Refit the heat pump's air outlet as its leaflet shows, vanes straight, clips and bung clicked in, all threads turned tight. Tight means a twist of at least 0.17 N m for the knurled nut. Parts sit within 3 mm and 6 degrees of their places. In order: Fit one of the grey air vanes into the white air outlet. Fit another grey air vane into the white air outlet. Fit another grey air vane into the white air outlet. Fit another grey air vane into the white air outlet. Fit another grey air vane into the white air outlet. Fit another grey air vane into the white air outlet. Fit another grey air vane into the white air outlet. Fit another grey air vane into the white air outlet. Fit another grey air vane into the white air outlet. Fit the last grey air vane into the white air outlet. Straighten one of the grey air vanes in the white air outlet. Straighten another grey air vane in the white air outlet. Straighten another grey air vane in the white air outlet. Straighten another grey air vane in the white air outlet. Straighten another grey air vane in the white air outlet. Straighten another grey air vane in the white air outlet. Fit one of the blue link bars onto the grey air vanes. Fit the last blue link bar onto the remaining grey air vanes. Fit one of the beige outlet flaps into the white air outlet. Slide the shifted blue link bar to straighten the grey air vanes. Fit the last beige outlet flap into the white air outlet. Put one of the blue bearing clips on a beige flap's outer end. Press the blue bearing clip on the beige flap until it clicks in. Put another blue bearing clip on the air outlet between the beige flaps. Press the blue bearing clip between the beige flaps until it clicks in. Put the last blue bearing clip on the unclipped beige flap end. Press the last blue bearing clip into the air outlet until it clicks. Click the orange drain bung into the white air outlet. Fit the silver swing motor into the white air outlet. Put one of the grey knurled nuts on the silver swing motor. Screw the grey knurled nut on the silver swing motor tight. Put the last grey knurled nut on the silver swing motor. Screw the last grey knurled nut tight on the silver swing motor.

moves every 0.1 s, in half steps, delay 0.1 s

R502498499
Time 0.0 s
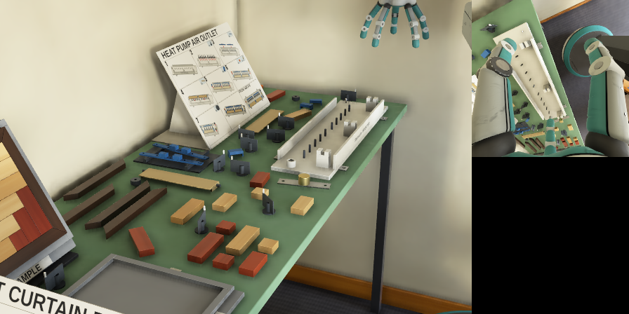C524 R609608693500600500482500402158t500410647i585472647m553573647r447573647l415472647e635468631

R498498501t500504500i496501500m498497500r502497500l504501500
R493498508t500507500i493502500m496494500r504494500l507502500
R480500525500504500500t500510500i491503500m494492500r506492500l509503500
R461500549500506500500t500510500i491503500m494492500r506492500l509503500
R444504575500508500500t500508500i490503500m494492500r506492500l510503500
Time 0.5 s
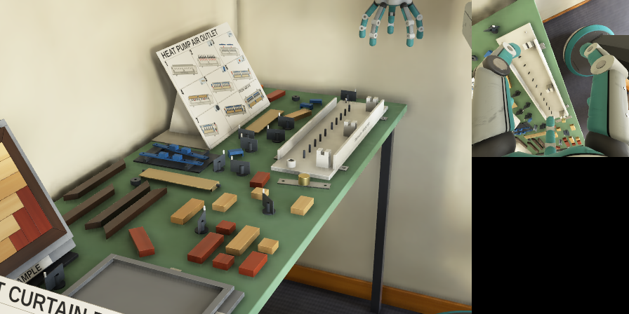C524 R605608699500600500479500402142t500421647i575475647m547564647r454564647l425475647e632471635

R430514592500510500500t500506500i490504500m494491500r506492500l510503500
R430532592500510500500t500505500i490504500m494491500r506491500l510504500
R439548580501508502500t500506500i490503500m494491500r506491500l510504500
R457546554503506501500t500507500i490503500m493491500r506491500l510504500
R477530529t500507500i489503500m493491500r507491500l510503500
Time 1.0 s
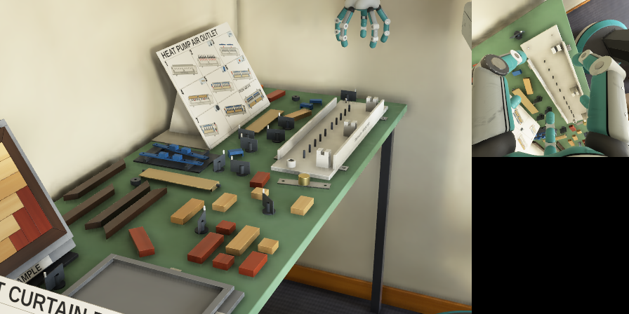C524 R588617721501600499472499404114t500431647i560480647m537551647r462551647l440481647e622488651

R491512509t500508500i489504500m493491500r507491500l511503500
R500502500t500508500i489504500m493491500r507491500l511503500
Rt500509500i489504500m493491500r507491500l511504500
Rt500509500i489503500m493491500r507491500l511504500
R502498499t500509500i489503500m493490500r507490500l511504500
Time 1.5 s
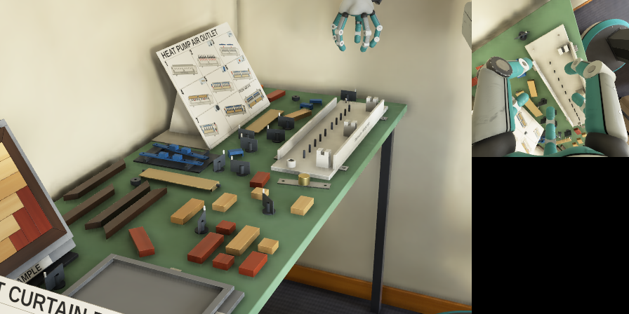C524 R587619722500600500471500404083t500444647i544486647m527538647r473538647l455486647e621490652

Rt500510500i489503500m493491500r507490500l511504500
Rt500510500i494502500m497495500r503495500l506502500
R504496495t500511500i495502500m498496500r503496500l505501500
Rt500511499
Rt500506500
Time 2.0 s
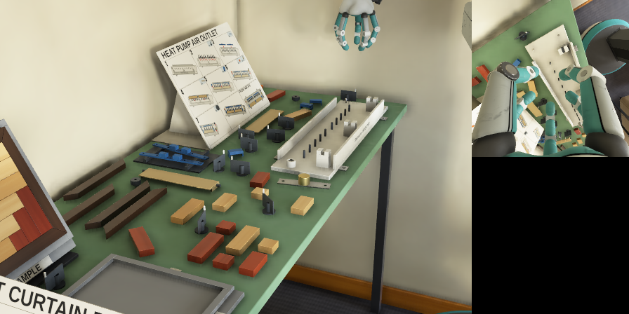C524 R587619722500600500471500404058t500460647i534489647m521529647r479529647l466489647e621490652

Rt500502499i498501499m498498499r501498499l502501499
Rt500504499i494502498m496495498r504495498l507502498
Rt500502500i500500499m500500499r500500499l500500499 B501501500
Ri502499500m501502500r499501500l498500500 B504505500
R501496497i503499501m502503501 B510513500
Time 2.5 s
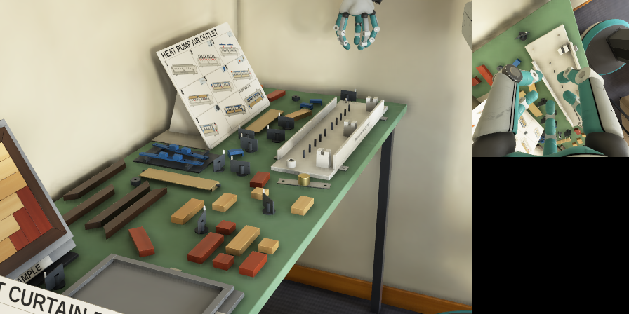C524 R587619722500600500471500404052t500465646i532490646m520527646r480527646l468490646e620490651

B518523500
B525532500
B531539499
B535544499
B539548500
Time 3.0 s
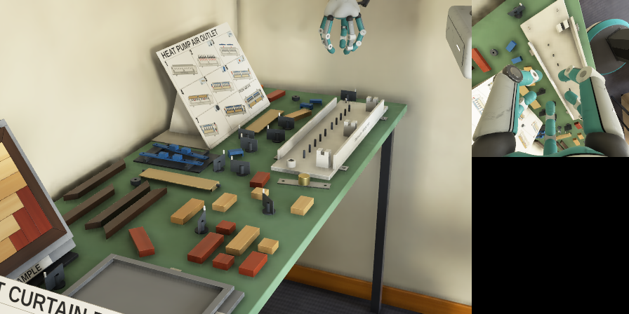C524 R570618707500600500471500404054t500465647i533489647m521528647r480528646l467490646e604490636

B541551500
B541552499
B540551499
B538548500
B535544500
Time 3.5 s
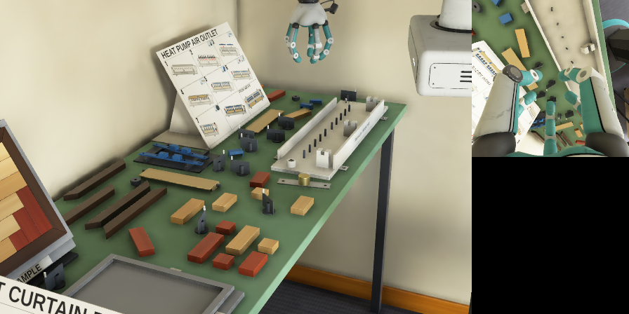C524 R543618684500600500471500404054t500465647i533489647m521528647r480528646l467490646e577490614

B531539500
B525532500
B518523500
B511514500
hold
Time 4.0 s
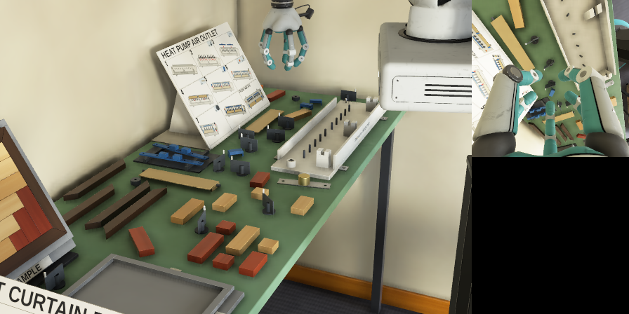C524 R529618671500600501471501404054t500465647i533489647m521528647r480528646l467490646e563490601

hold
B500500500
R500504500
R497514495e498516501
R500528496e499530498
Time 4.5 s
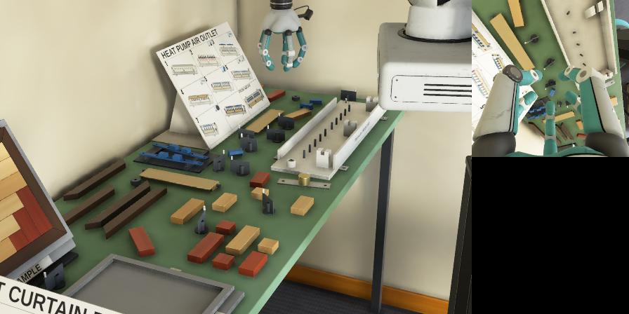C524 R528620671500600500471500404054t500465647i533489647m521528647r480528646l467490646e562491601

R503540498e500542500
R503550498e499548503
R502550499e499548503
R501542497e500544500
R501538497e500542500
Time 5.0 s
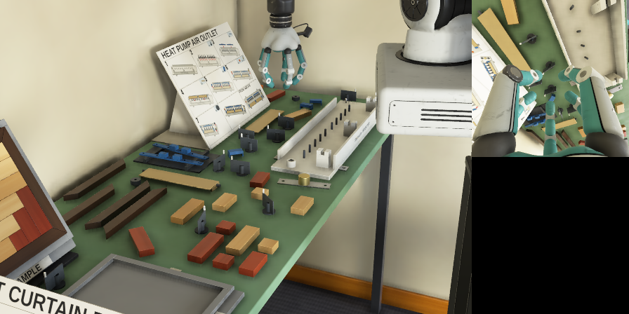C524 R529632671500600500471500404054t500465647i533489647m521528647r480528646l467490646e562501602

R501536497e500540500
R502534499e500538500
R502534499e502538499
R503538496e500540500
R503536496e501538497
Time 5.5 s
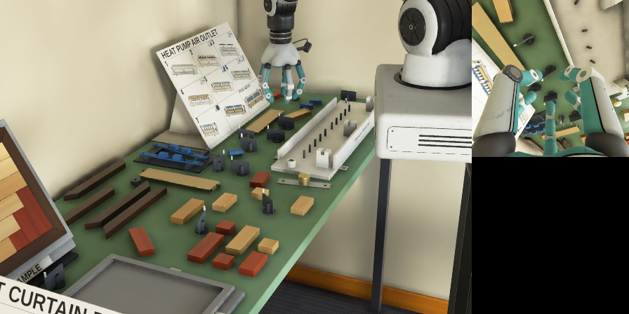C524 R529642671500600500471500404054t500465647i533489647m521528647r480528646l467490646e562512601

R501524497e502534495
hold
hold
hold
hold
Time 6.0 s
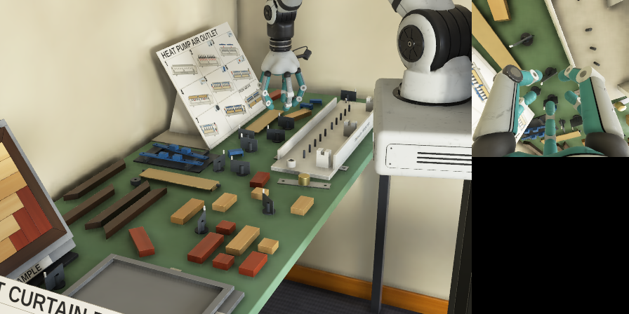C524 R528647671500600500471500404054t500465647i533489647m521528647r480528646l467490646e562518601

hold
R501508497
R498518497
R494538497
R491554496
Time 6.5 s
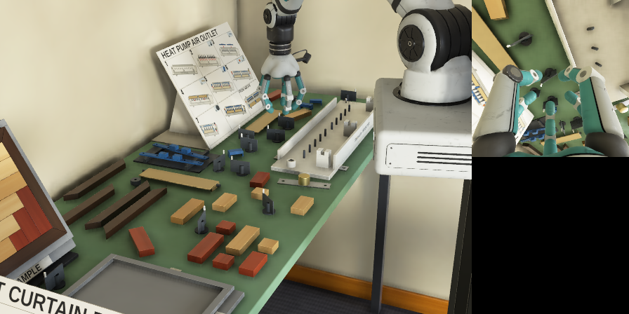C524 R528650671500600500471500404054t500465647i533489647m521528647r480528646l467490646e562520601

R494548497
R497528499
R501510497
R503502496
hold
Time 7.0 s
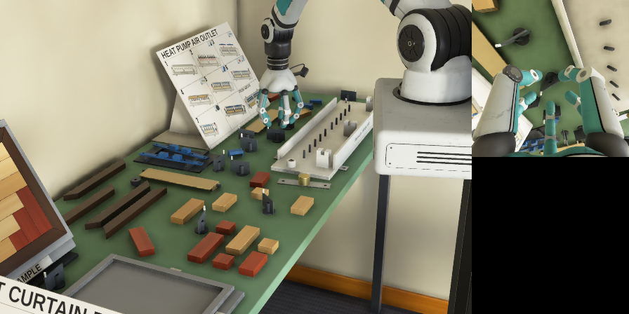C524 R527659671500600500471500404054t500465647i533489647m521528647r480528646l467490646e559526605

hold
R501502497t500504500i496501500m498497500r502498500l503500500
R500506496500498500500t500507500i493502500m496494500r504495500l506501500
R498512497t500510500i490503500m494492500r506493500l509503500
R499518498t500511500i489504500m493491500r506491500l510503500
R502522499t500511500i489504500m493490500r507491500l511504500
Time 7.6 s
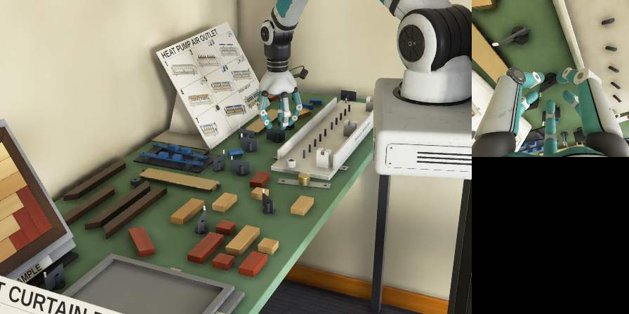C524 R526661671500600500472500404039t500473647i526491647m516522647r484523646l473491646e558528606

R502522499t500511500i489504500m493490500r507490500l511504500
R503518496t500505500i494502500m496495500r506491500l511504500
R501512497t500506500i494502499m496495499r503496500l505502500
Rt500501499i497501499m498498499r501499499l501500499
Rt500504498i493502497m496494497r503496497l504501497
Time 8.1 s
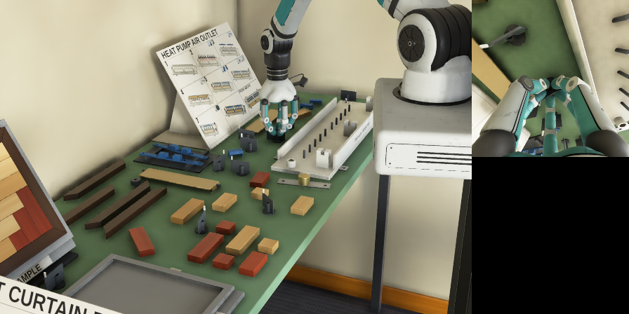C524 R526667671500600500472500404014t500486647i514495647m509513647r491512647l486495647e558530607

Rt500506496i489504494m493491494r506491494l509503494
Rt500509495i486505491m491487491r509488492l513505492
Rt500505497i491504494m494491494r506492494l508504495
Rt500499501i499501499m499498499r501499499l500501500
Rt500499501
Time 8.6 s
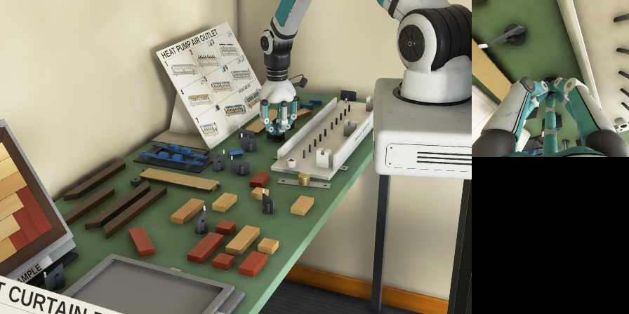C524 R526667671500600500472500404007t500489644i510496645m507510645r493510645l489495644e558530607

hold
hold
R503488498
R512474500
R534452508501504502500
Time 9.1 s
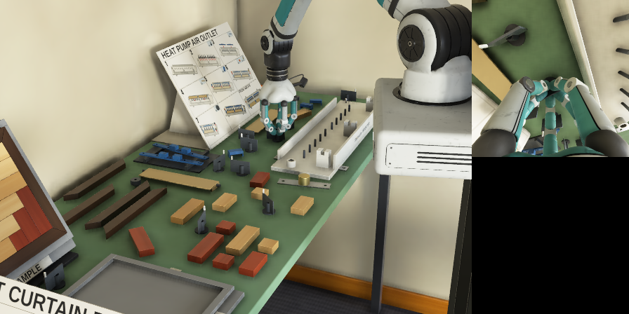C524 R527665671500600500472500404010t500487646i511495646m507511646r492511645l488495645e559529607

R565436518501508502500
R602444530500512500500
R625464538500514500500
R630484539498516501500
R621496535499514498500
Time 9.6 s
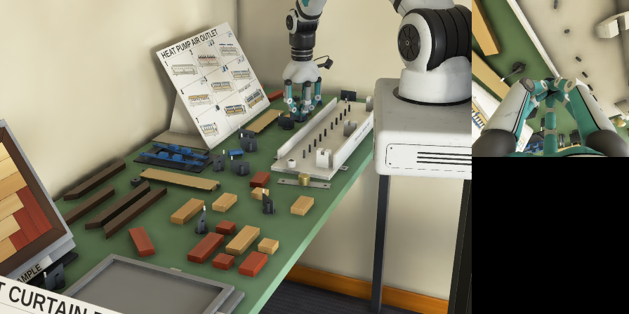C524 R547654677500600501464500407010t500487646i511495646m507511646r492511645l488495645e570521606

R590504525499510498500
R554508515502506499500
R522510506502504499500
R504512500
hold
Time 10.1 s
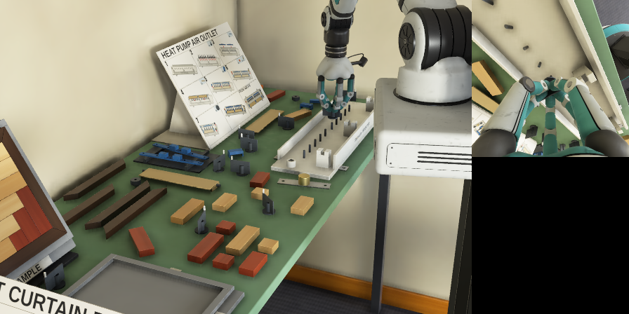C524 R567655683499600500456500410010t500487646i511495646m507511646r492511645l488495645e580523610

R502502499
hold
hold
hold
R499498498498500501500
R500500496497498502500
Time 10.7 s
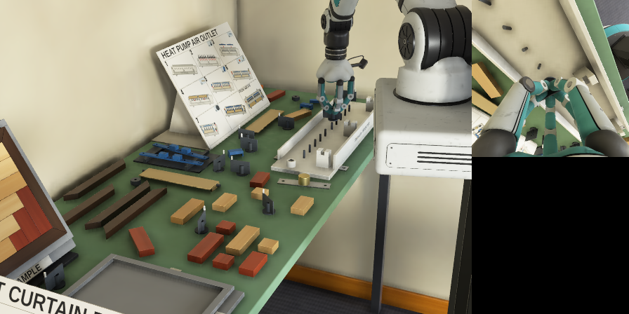C524 R567656684500600500456500410010t500487646i511495646m507511646r492511645l488495645e580524610

R501502497497498502500
R501502497497500502500
R501502497497500502500
R501506497
R502508499
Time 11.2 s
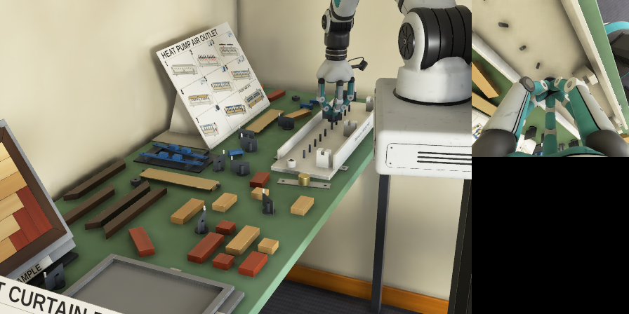C524 R567657683498600497457496410010t500487646i511495646m507511646r492511645l488495645e580526612

R501508497
R501508497
R501512497
R499498498
hold
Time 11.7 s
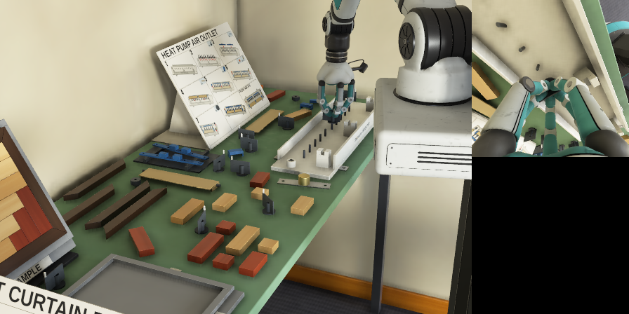C524 R567659684498600497457496410010t500487646i511495646m507510646r492511645l488494645e580526612

Rt500501499l501502499
hold
hold
hold
R501494497
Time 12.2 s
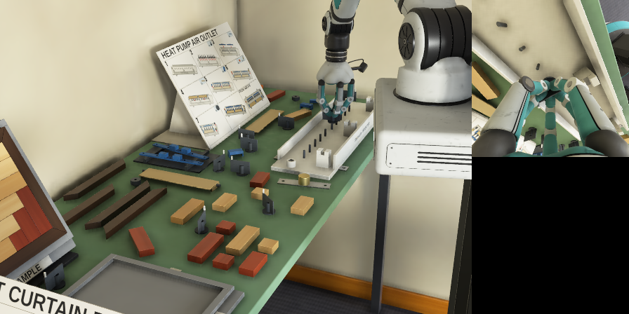C524 R567659683498600497457496410010t500487645i511495646m507511646r492511645l488494645e580526612

R501490497
R501486497
R501486497
hold
hold
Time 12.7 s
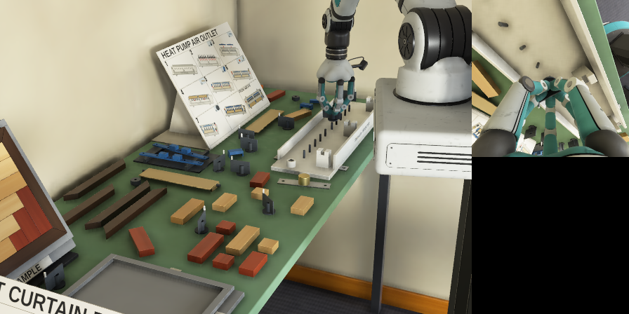C524 R567656683498600497457496410010t500487645i511495646m507511646r492511645l488494645e581525611

hold
hold
R499500498498500501500
hold
R499502498497500502500
R501504497
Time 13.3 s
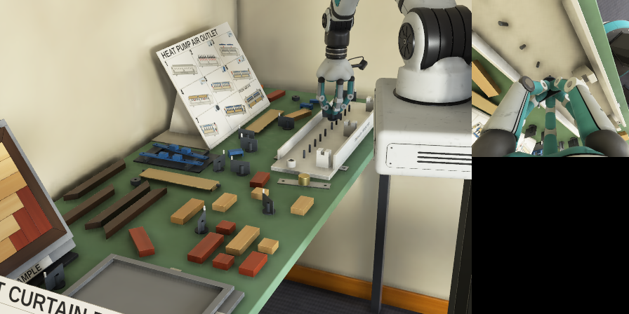C524 R567657683497600496457495410010t500487645i511495646m507511646r492511645l488494645e581526612

R501506497
R501506497
R501508497
R501508497
R500508500
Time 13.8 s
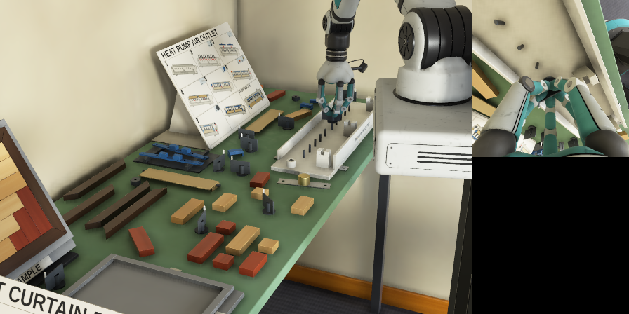C524 R567659683497600494457494410010t500487645i511495646m507511646r492511645l488494645e581527612

R499512498i498502499
R501498497
hold
hold
Rm498497498
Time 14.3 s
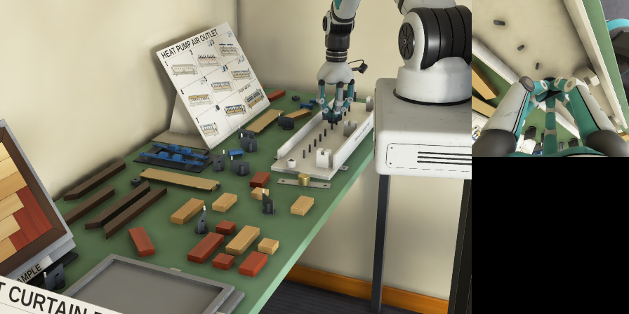C524 R567659683497600494457494410011t500487645i511495646m508511646r492511645l488494645e581527613

hold
hold
R499492498
R501486497
R501484497
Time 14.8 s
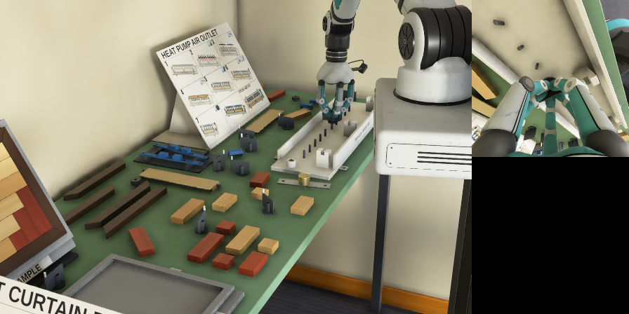C524 R567658683497600494457494410011t500487645i511495646m508511646r492511646l488494645e581526612

R501484497
hold
hold
hold
hold
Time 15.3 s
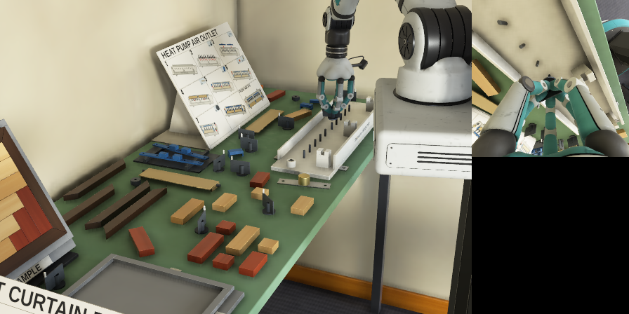C524 R567656683497600494457494410011t500487645i511495646m508511646r492511646l488494645e581525611

hold
R499502498499502498500
R499506498
R499508498
R501506497
R501506497
R501508497
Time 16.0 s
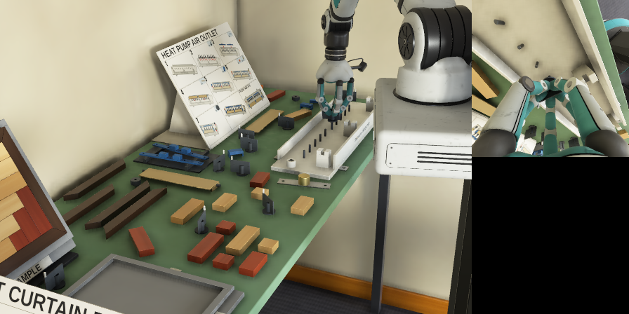C524 R567658683498600494456493410011t500487645i511495646m508511646r492511646l488494645e580527612

R500508500
R500508500
R501510497
R501508497
R501508497
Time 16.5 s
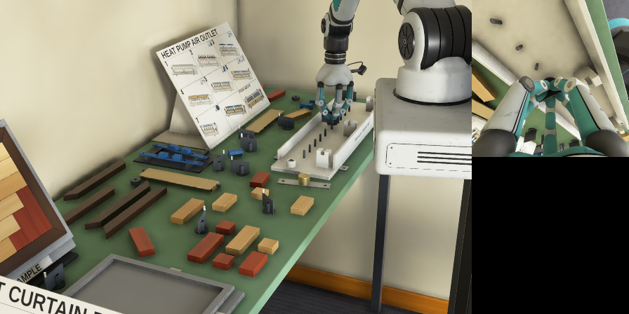C524 R566661683498600494456493410011t500487645i511495646m508511646r492511646l488494645e580528613

R501508497
R501508497
R502508499
R502510499
R501506497
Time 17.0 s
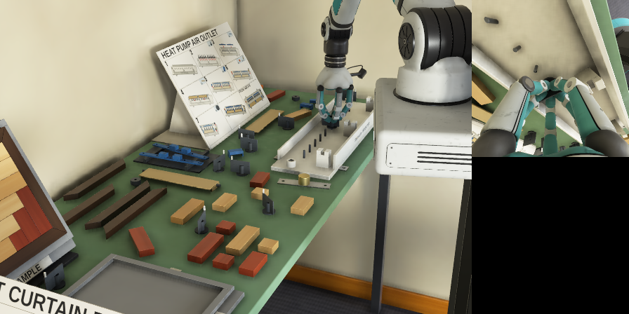C524 R567663683498600494456493410011t500487645i511495646m508511646r492511646l488494645e580530614

R501502497
hold
hold
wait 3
R498500497
hold
